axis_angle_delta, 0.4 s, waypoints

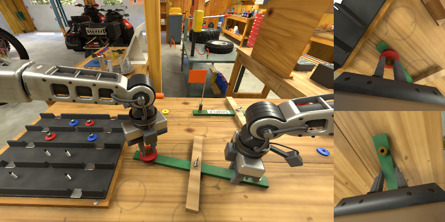R 348 -185 15, 0 0 -100, -98 20 0, 30. L 399 71 48, 0 0 -100, 49 -87 0, 23. Base. Camera 127 3 411, 79 3 -61, 3 -100 0

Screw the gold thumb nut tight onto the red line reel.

right position: 0.0 0.0 0.0; gripper: 2.5
left position: 0.0 0.0 0.0; rotation: 0.00 0.00 -1.00 45.8; gripper: 1.7
base: 0.0 0.0 0.0
